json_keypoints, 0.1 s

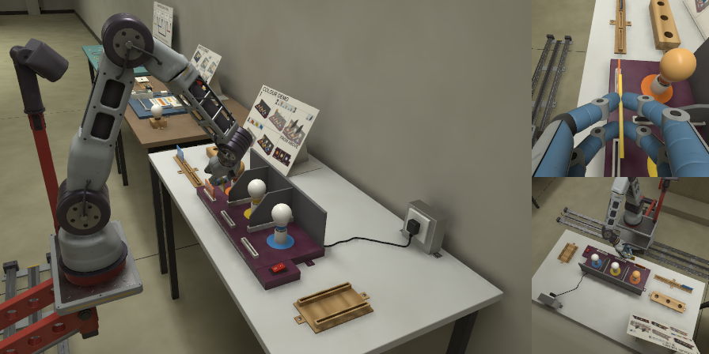R 709 130 162, 5 68 -73, 100 3 10, 0, tips 19 -6 145, 18 8 146, -18 7 146, -18 -7 146. Camera 277 -1055 807, 40 79 -46, 90 -44 2
{"arm": {"points": [703.2, 47.8, 249.1, 699.3, 129.4, 160.6, 719.2, 130.0, 162.5], "thumb": [18.9, -6.0, 145.4], "index": [18.4, 7.6, 145.7], "middle": [-18.4, 7.0, 145.7], "ring": [-18.4, -6.7, 145.5]}}

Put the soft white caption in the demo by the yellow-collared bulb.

{"arm": {"points": [705.9, -2.8, 223.2, 699.1, 80.2, 136.2, 719.1, 80.4, 137.1], "thumb": [18.9, 12.7, 134.3], "index": [18.4, -21.9, 128.0], "middle": [-18.4, -22.1, 128.1], "ring": [-18.4, 21.7, 127.9]}}
